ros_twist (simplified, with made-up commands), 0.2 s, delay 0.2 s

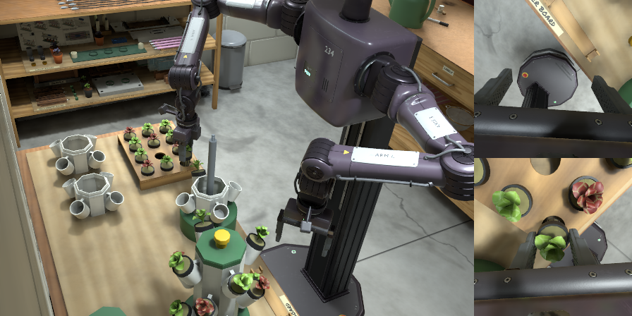R 414 -254 92, 0 0 -100, -72 -69 0, 43. L 325 304 188, 0 0 -100, 69 -72 0, 110. Base. Camera 926 983 1138, -39 -68 -62, -89 44 8

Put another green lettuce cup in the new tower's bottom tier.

right_twist: {linear: {x: -0.046, y: 0.108, z: 0.150}, angular: {x: -0.10, y: -0.24, z: 0.35}}
right_gripper: {position: 0.037}
left_twist: {linear: {x: 0.000, y: -0.002, z: 0.001}, angular: {x: 0.00, y: 0.00, z: 0.00}}
left_gripper: {position: 0.110}
cmd_vel: {linear: {x: 0.000, y: 0.000}, angular: {z: 0.00}}
